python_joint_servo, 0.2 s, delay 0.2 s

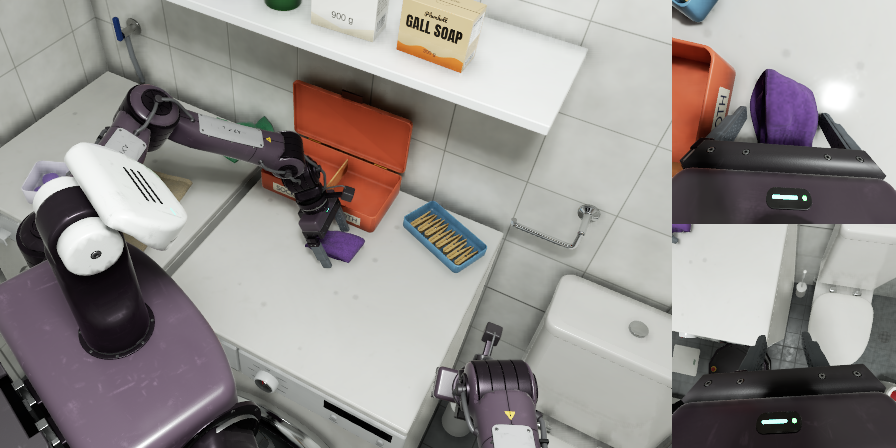R joints 119 71 -124 122 -53 -2 -75, 480 -228 161, 35 27 -90, 57 -82 -2, 50. L joints 91 41 -123 72 -35 21 -112, 612 229 15, 20 -37 -91, -88 -47 0, 106. Torso joints 774. Base. Camera -32 -420 1118, 47 47 -75, 75 -66 5
right.servo_j([2.068, 1.235, -2.168, 2.134, -0.928, -0.030, -1.311])
right.gripper.move(0.050)
left.servo_j([1.587, 0.720, -2.152, 1.264, -0.614, 0.358, -1.953])
left.gripper.move(0.106)
torso.move(0.774)
base.move(0.000, 0.000, 0.000)

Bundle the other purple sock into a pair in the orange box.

left.servo_j([1.587, 0.718, -2.152, 1.261, -0.616, 0.361, -1.953])
left.gripper.move(0.068)
